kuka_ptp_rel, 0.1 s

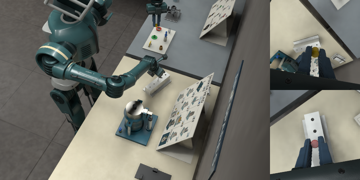R joints 86 1 -105 81 -102 45 18, 465 160 977, 19 46 -87, 92 -38 0, 14. L joints 108 88 -89 120 -74 92 -22, 361 354 1166, 15 -22 -96, 83 56 0, 15. Torso joints 495. Base. Camera 722 -957 2294, -21 57 -79, 92 38 3

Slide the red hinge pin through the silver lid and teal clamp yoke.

R: PTP_REL {A1 1.75, A2 0.80, A3 1.41, A4 1.20, A5 1.53, A6 1.63, A7 -0.32}
R: GRIP(0.0)
L: PTP_REL {A1 0.02, A2 0.01, A3 0.02, A4 0.05, A5 0.01, A6 0.02, A7 0.04}
L: GRIP(0.0)
